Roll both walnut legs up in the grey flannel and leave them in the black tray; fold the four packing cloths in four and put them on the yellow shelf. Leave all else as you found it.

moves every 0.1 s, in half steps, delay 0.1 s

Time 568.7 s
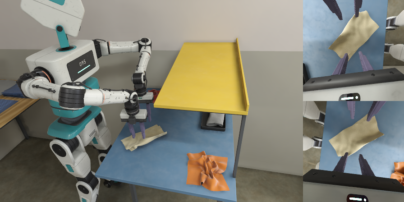C531 R468691475505600508598496483045e424590416 L476691510505599491402506518044e481602588

R517500511503468501500e508506512 L475500502497468503500
R517500511503470503500 L475502502497468503500
R517500511503470503500 L477502500497470503500
R515500512503468501500 L478500499496470501500
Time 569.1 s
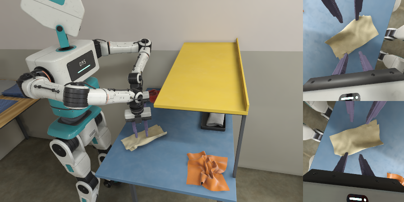C531 R472691477500599510600499509045e426591419 L470691511505599489401504490044e480604589

R515500512503468501500 L478498497496468501500
R517500511501468502500 L479500495497468503500
R515500512501468502500 L483502493497468503500
R515500512503470501500 L485500493497472503500
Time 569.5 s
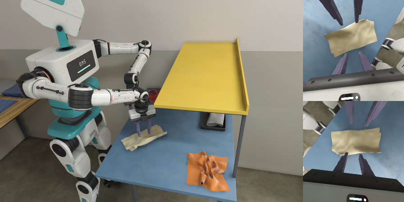C531 R476691480496599511594500533045e428595423 L465691510506599488406502467044e480606589

R512500511503474501500 L487500492498476501500
R511500507503482501500 L489500493498480501500e500500489
R508500504500488500500 L494500496498486501500
R503500503500494500500 L497500497
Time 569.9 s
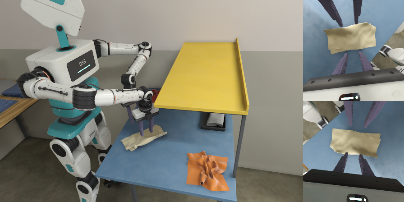C531 R478691482493599512587501549045e430598427 L463691509507599487413500451044e480608587

R501500502500498500500
hold
hold
R497500497500506500491 L503498503501506502492
R494500494500512500500 L508498506501512502500
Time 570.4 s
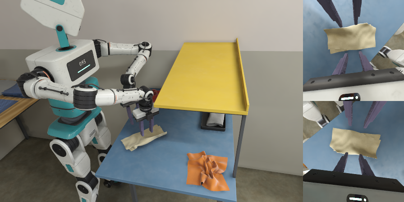C531 R478691482492599512586501551045e431598427 L462691509507599487414500450044e481608586

R488498491497520499500e493486486 L513498508502518499500
R487498492497524499500e493482486 L516498509502524499500
R484498491498528501500e492484484 L517498511502528499500
R482498491498530501500 L518498510502530499500
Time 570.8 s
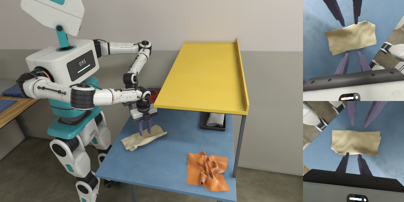C531 R476691481495599511592500539036e429596425 L465691510505599488408500461036e480606589

R480500492498530501500 L518500510504530501500
R481500494498530501500 L518500509504530501500
R479500495498530501500 L520498508502532499500
R480498497497532499500 L522498507502532499500
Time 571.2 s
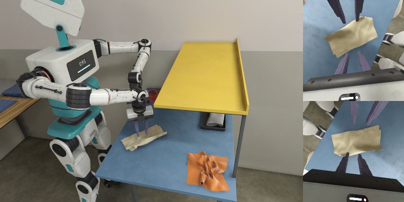C531 R472691479497599511599501517036e427593421 L469691512502599489401501483036e480604591

R480498497497532499500e493480492 L520500508503530501500
R478500499498530501500 L519500506503530501500
R479500501498530501500 L521500505502530499500
R479500501498530501500 L522498503502530499500
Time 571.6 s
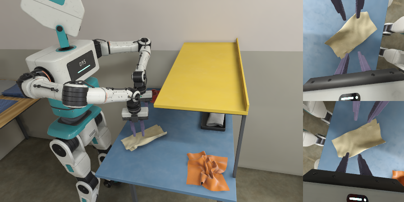C531 R468690478500600510600500496036e426590419 L472690514500600490400500504036e480603592

R479500501498530501500 L520500502504530499500e503488490
R479500501498530501500 L521500499504532499500
R478500503498532501500 L521500499502532499500
R478500503498532501500 L521500499503530501500
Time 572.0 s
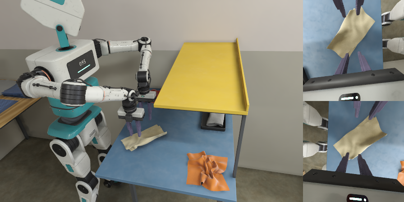C531 R463690479502600508595500470036e425587418 L478690514498600493405500530036e480601591

R477502506496530501500 L522502497502530499500
R474504509497530503500 L525504493503530497500
R469506513497530503500e507490513 L528506495503530497500
R467508516497530503500e510492516 L530508494503530497500
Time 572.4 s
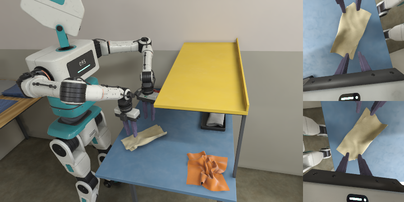C531 R457691480503600505586500448036e425586419 L483691513497600495414500552036e481601588

R468512518499530503500e510500516 L530512494501530497500
R468516518499532503500 L530516494501532497500
R470518517497532503500 L528518495503532497500
R472518516497530503500 L525518493503530497500
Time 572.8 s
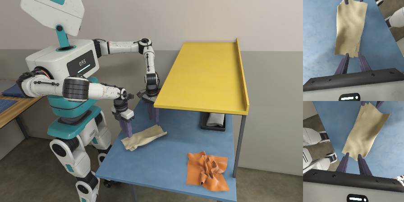C531 R451693483502600503573500432036e427586422 L488693512498600497427500568036e481602585

R477518514499530503500 L521518495501530497500
R482520510499530503500 L518520496501528497500
R489524506498522501500 L510524499501522497500
R494528502498512501500 L506528498501514497500
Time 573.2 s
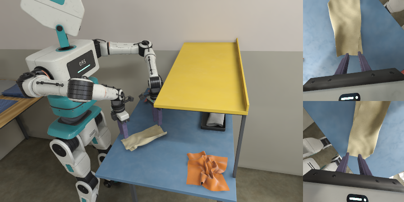C531 R445697486501600500553500415036e429589425 L494697511499600500447499584036e482604581

R498530501 L502530499e500506489
R500530500500502500500e505516509 L502530499e499508492
R498526501 L502524499
R500518500 L500518500
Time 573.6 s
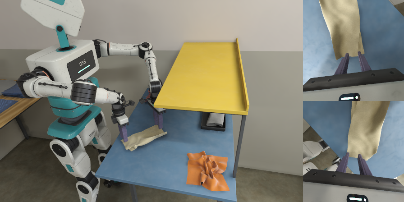C531 R445704487500600500548500412036e431593427 L495704511500600501452499588036e482607578

R500510500 L500510500
hold
hold
hold
R500504500 L498504501
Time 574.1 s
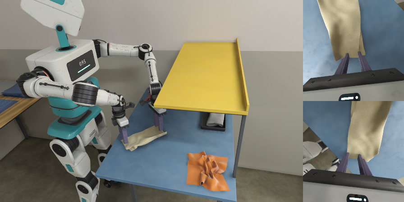C531 R445706487500600500548499412036e431594428 L495706511500600501452500588036e481608578

R503510501 L498512501
R503514501 L498516501
R502514499 L500516500
R500510500 L500512500
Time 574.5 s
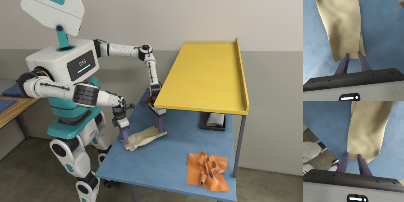C531 R445709487500600500548500412036e431596428 L494709511500600500452500588036e481609578

L500512500
R500504500 L500510500
hold
L500508500
hold
R500504500501500502496 L500506500500500500495
